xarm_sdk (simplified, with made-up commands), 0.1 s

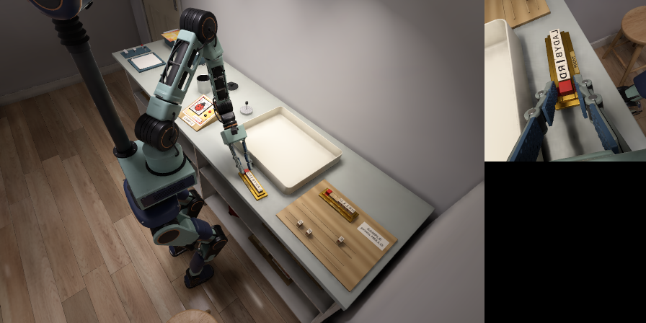R 332 -93 850, -5 -72 -69, -100 7 0, 30. Base. Camera -96 -673 1714, 38 54 -75, 83 -55 3
arm.set_servo_cartesian([332.4, -92.6, 849.5, 179.9, -46.2, -94.0])
arm.set_gripper_position(183)
base.move(0.0, 0.0, 0.0)

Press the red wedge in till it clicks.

arm.set_servo_cartesian([332.4, -92.6, 851.5, 179.9, -45.1, -94.1])
base.move(0.0, 0.1, 0.0)
